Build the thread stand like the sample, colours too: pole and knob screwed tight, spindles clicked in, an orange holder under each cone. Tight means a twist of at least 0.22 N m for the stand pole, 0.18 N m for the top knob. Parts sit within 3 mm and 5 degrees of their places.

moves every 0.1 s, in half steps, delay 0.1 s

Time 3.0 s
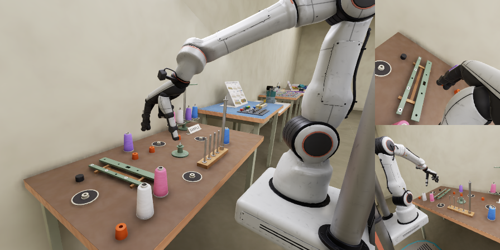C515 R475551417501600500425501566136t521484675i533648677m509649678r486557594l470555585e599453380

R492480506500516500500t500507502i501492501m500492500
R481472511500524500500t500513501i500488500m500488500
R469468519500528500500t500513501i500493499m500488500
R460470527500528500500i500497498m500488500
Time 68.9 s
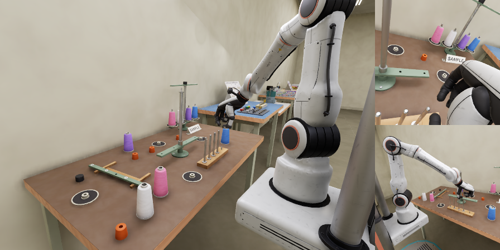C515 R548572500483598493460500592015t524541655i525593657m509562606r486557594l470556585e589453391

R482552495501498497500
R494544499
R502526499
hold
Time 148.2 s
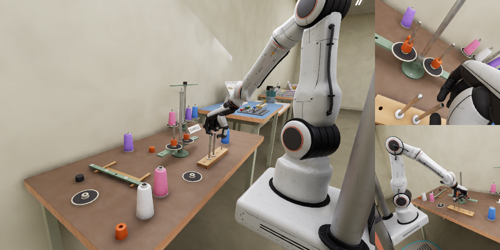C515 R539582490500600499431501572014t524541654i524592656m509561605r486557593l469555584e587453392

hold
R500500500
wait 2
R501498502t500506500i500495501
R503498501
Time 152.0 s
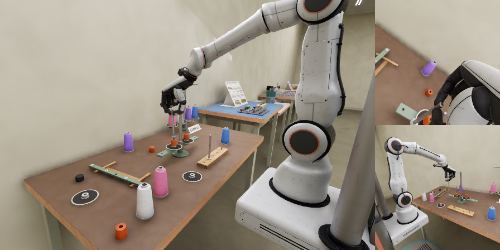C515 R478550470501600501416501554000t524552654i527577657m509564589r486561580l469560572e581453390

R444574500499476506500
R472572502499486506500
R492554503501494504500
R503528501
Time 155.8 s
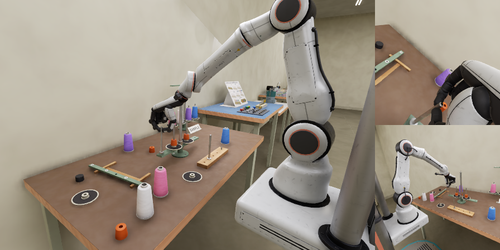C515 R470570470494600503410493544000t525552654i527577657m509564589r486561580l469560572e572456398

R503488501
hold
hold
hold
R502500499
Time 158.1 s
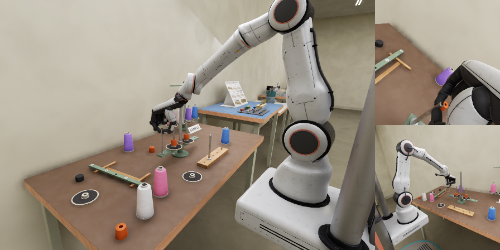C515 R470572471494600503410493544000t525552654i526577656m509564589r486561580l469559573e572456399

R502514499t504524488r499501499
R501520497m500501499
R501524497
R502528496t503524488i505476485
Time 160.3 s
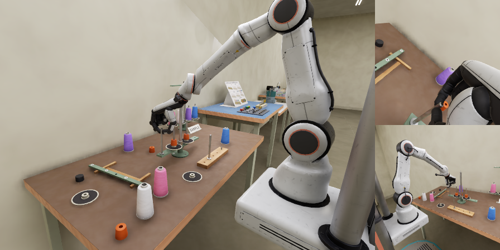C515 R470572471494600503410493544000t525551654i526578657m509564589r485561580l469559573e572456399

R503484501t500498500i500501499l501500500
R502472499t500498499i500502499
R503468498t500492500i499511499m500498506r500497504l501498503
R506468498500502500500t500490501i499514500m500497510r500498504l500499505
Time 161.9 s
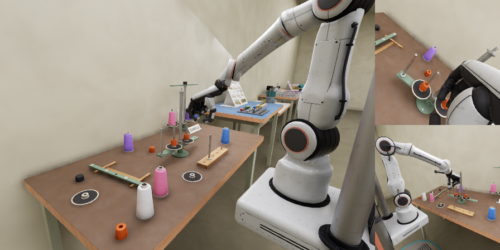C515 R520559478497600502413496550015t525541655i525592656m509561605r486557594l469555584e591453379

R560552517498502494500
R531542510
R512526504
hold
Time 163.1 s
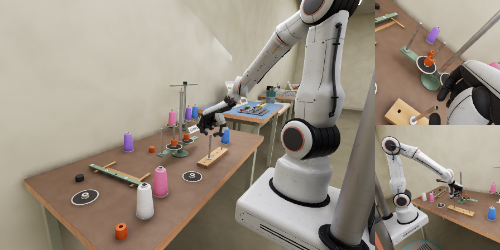C515 R532578480501600499415501552015t525541655i525592656m509561605r486557594l469555584e588453388

hold
hold
hold
hold
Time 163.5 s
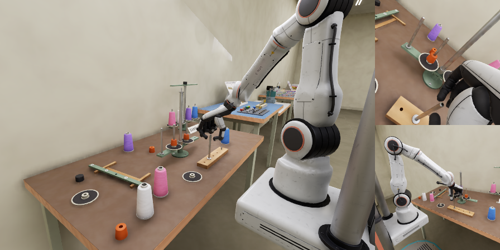C515 R532582480501600500415501552015t525541655i525592656m509561605r486557594l469555584e588453390

hold
R499500498
R497500499
hold
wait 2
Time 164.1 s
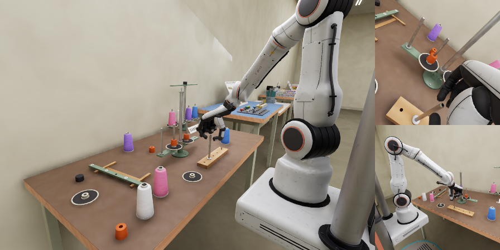C515 R532582480501600500415501552015t525541655i525592656m509561605r486557594l469555584e587453390

R502496499500498500500t499505500i500495500
hold
Rt500504500i500495500
Ri500495500
Rt500502500i500495500
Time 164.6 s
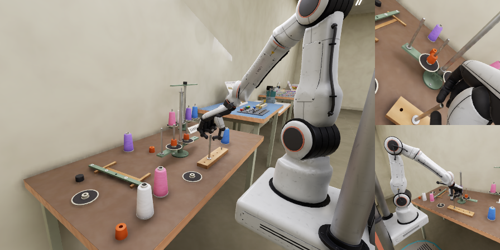C515 R532581480501600500414501551007t524546655i525587657m509561605r486557594l469555584e588453390

Rt500502500i501495500
Rt500503500i501495500
Rt500504500i501495500
Rt500504500i500495500
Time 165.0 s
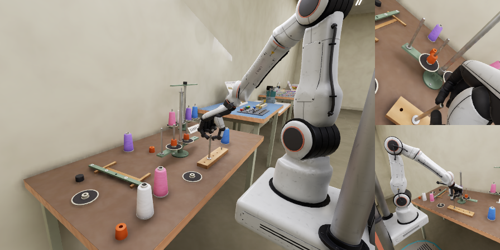C515 R532581480501600500414501551002t524548655i526582657m509561605r486557594l469555584e588453390

Rt500504500i500495500
Rt500501499i500498499
Rt501505497i501494496m500500497r500501497l501501497
Rt501509495i502491494m500499495r500500496l501501496
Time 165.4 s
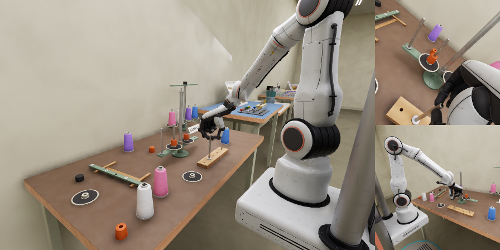C515 R532581480501600500414501551000t524551655i526578658m509561605r486557594l469555584e588453390

Rt501510495i502490494r500500496
Rt501511495i502490495m500500495r500500496l501501496
Rm500500495r500500496
R502496499m500500496r500501496l501501497
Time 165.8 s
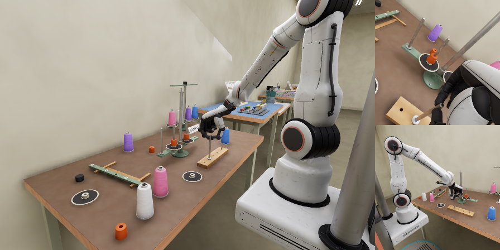C515 R532581480501600500414501551000t524552654i526577656m509561600r486557589l470556580e588453390

R502484499m500500496r500501496l500501497
R500470500m500500496r500501496l500501497
R496456512500504500500m500500496r500501496l500501497
R492448527500510500500t502510496m500501497r500501496l500501497
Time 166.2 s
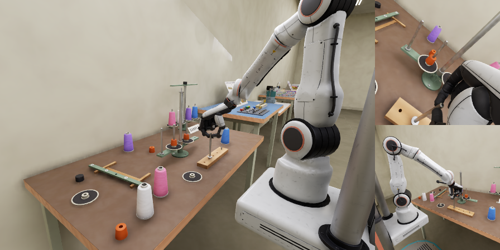C515 R532577480500600500414500552000t524552654i526577656m509561593r486558583l470558575e589453387

R485442552500508500500
R479442572498504501500m500502498r499502498l500501499
R475448587
R474458593500496500500
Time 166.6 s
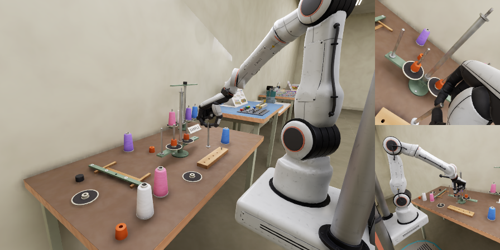C515 R528566491500600500417500556000t524552654i526577656m509562590r486559580l469559572e587453390

R473466594503492501500
R472474597503492501500
R472484597501492502500
R470494598501492502500
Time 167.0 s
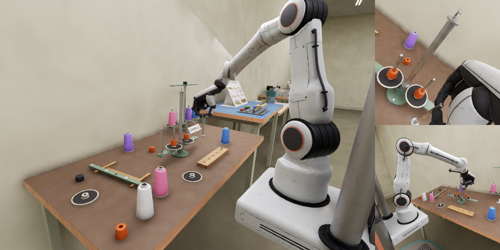C515 R522559511501600499415501552000t524552654i526577656m509563589r485560580l469560572e582457407

R471508593
R475522583504498502500
R481532554504502502500
R491534526504506502500
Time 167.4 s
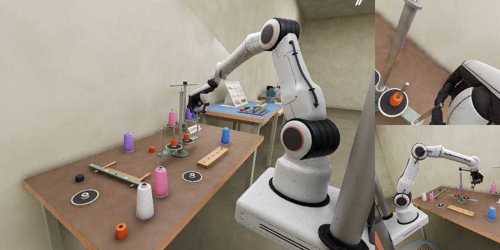C515 R516560532501600498412502548000t524552654i526577656m509563589r485560580l469560572e576466427

R497520507504506502500
hold
hold
R502498496503500501500
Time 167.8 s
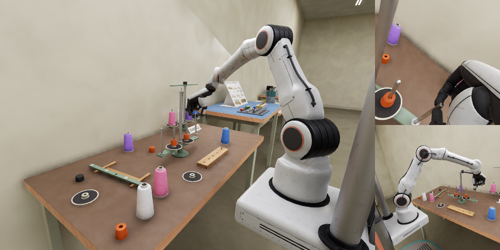C515 R514565536500600499414501551000t524552654i526577656m509563589r485560580l469560572e575468430

hold
R501498497
hold
hold
hold
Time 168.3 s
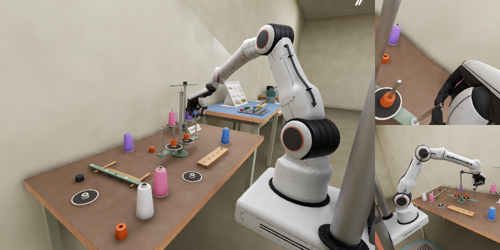C515 R514566536500600500414500551000t524552654i526577656m509563589r485560580l469560572e575468430

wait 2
R503500498502500503500
R503504498503500508500
R504510499504500509500
R504512499505500507500
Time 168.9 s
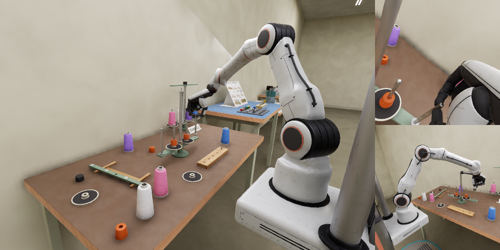C515 R515567536496600502414495551000t524552654i526577656m509563589r485560580l469560572e576468429

R503506498
hold
hold
R502498499
R500502500
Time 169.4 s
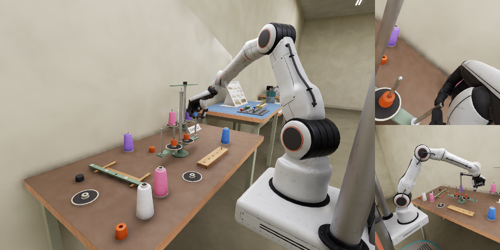C515 R515568536495600503414494551000t524552654i526577656m509563589r485560580l469560572e577468429

R499506498
R499506498
R501506497
R501506497
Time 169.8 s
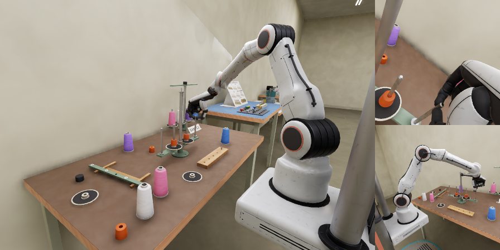C515 R515570536495600503414494551000t524552654i526577656m509563589r485560580l469560572e576468430

R501506497
R502508499
R502506499
R501502497
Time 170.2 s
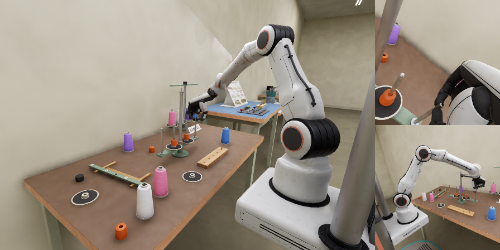C515 R515572536495600503414494551000t524552654i526577656m509563589r485560580l469560572e576469431

hold
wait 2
R501504497t503516493i503483490m500500501r500501500l501499501
R501508497t504523488i505477485
R502512496m500501500
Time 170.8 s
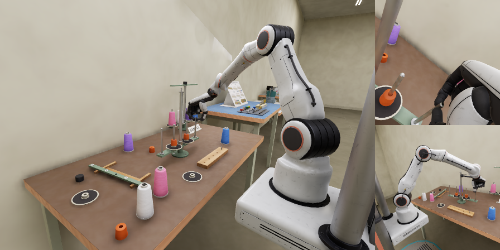C515 R515572536495600503414494551000t524552654i527577656m509563590r486560580l469559572e576469431

R502518496t504524488
R502522496i505477485l500501499
R502526496m500500499
R502530496
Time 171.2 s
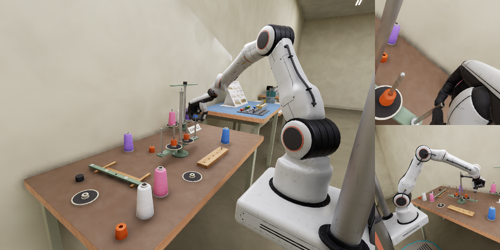C515 R515572536494600504414493551000t523553653i526577656m509564590r486561580l469559572e576469431

R502534496
R502538496
R502542496497500499500
R500500500500500500500
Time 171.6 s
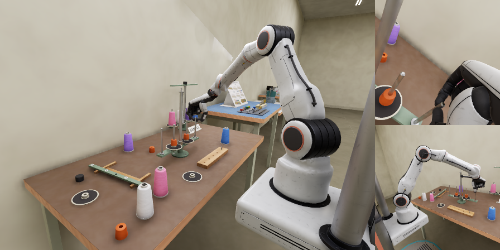C515 R515572536494600504414493551000t523552652i526577655m509564589r486561580l469560572e576469431

R501496497
R501500497500500500500
hold
hold
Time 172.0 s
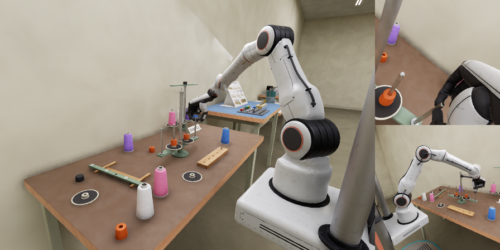C515 R514572537494600504414493551000t523552654i526577655m509564589r486561580l469560572e576469431

hold
R501498494
R501496494
R502494496
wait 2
R501492497t504519490i504482490
Rt501507497i501493497
R501492497500500500500t500499500i500501500
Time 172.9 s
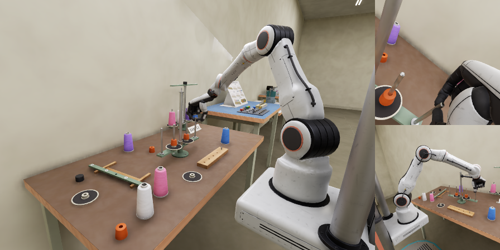C515 R515572536494600503414493551000t523552654i526577656m509564589r486561580l469560572e576469431

R502492496t500499500
R501482497t500498499i500501499
R501472497t501498499i500501499
R501468497t501495499i499506499m500499503r500499502l500499502
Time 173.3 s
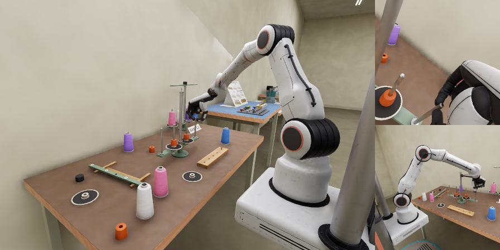C515 R514570536494600503414493551001t522550655i526579656m509564589r486561580l469560572e577468430

R502468496498500501500t501490500i498514499m500499508r500500505
R505464479494496502500t500486501i498517500m500499508r500499506l501497507
R512464458488494504500t500491502i498511501m499500509r500499504l502496506
R516472431486494505500t500496500i499504501m499499508r500496506l501498507
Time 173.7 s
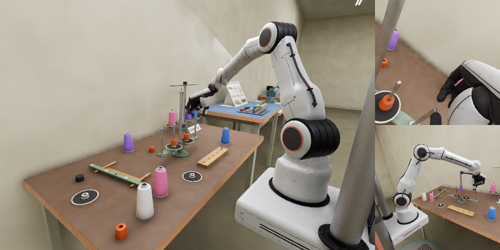C515 R515562533493600500413494550020t523537655i524596656m509563597r486560585l469557577e578465426

R515484409485492506500m500499506r500497505l501499506
R508506399483492504500m500500504r500498505l500501504
R503526398483492504500m500500502r500500503l501500502
R498538402483490504500r500501502
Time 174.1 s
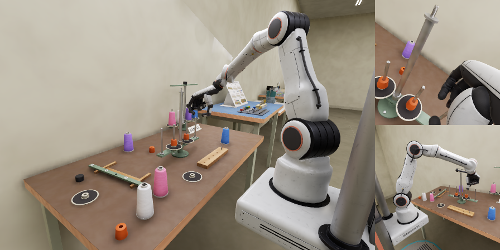C515 R517560516490599491412495546022t523536654i524597657m509562604r486556591l469555584e581461418

R495544404483490504500
R493550405485492503500
R491552406485492503500
R489550406485492503500
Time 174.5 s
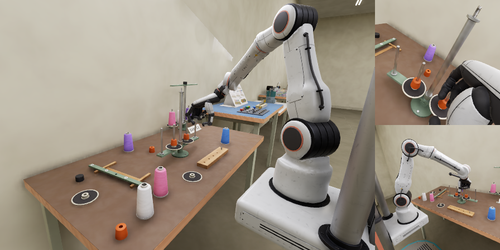C515 R516570494488597480409497541022t523536654i524597657m509562605r486557593l470555585e582458412

R486550405488492504500
R487548407489494502500
R489546406489494502500
R489544406489494502500
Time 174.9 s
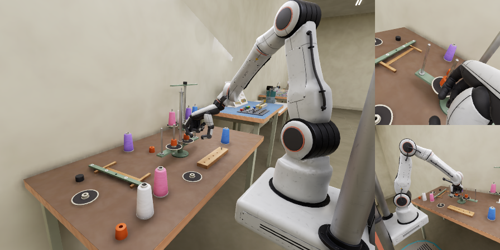C515 R513582471487595470407499536022t523536654i524597657m509562605r486557593l470555585e581457407

R488546409489492502500
R490552415489492502500
R492554425489494502500
R496552449491494501500
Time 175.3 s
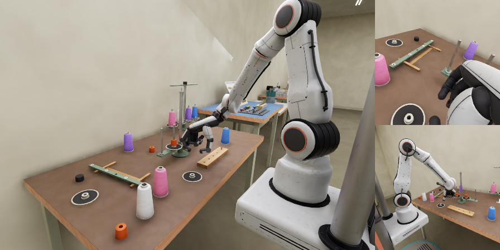C515 R511591453488592464405500531022t523536654i524597657m509562605r486557593l470555585e579457407

R497544475494494502500
R500524493
R502506499
hold
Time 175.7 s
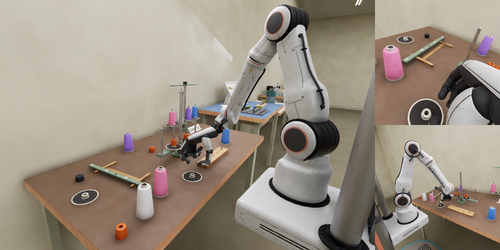C515 R510600445488590459404500528022t523536654i524597657m509562605r486557593l470555585e576460414

hold
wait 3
R501500502
hold
hold
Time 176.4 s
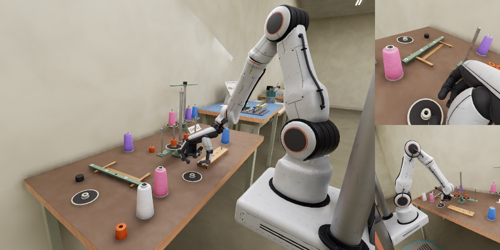C515 R510600445488590459404500528022t523536654i524597657m509562605r486557593l470555585e576460414

hold
R497510485
R491522472
R490534471499500498500
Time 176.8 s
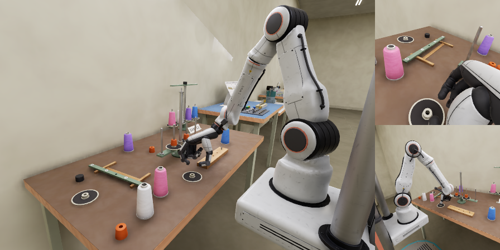C515 R510602443488590459404500528022t523536654i524597657m509562605r486557593l470555585e576460414

R491540477
R495540486
R499530496501500502500
R502514499
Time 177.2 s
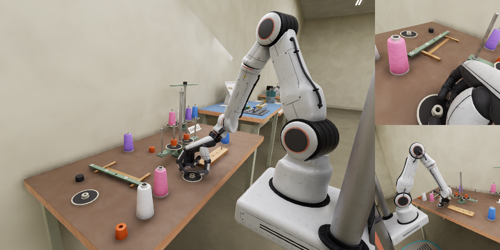C515 R508611439489590458404501527022t523536654i524597657m509562605r486557593l470555585e571463418

R502504499
hold
hold
Rt501503500i501497500
R500498500503500501500t501505500i501495500
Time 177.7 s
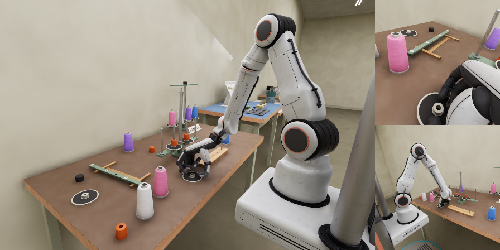C515 R508612439489590459404501528021t524536654i524597657m509562605r486557593l470555585e571464420

Ri501495500
Rt500503500i500495500
Ri500495500
Rt500502500i500495500
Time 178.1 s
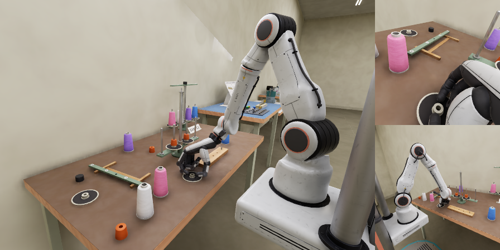C515 R508612440489591460404500528013t524541654i525590657m509562605r486557593l470555585e571464420

Rt500503500i500495500
Rt500503500i501495500
Rt500504500i501494500
Rt500504500i501494500
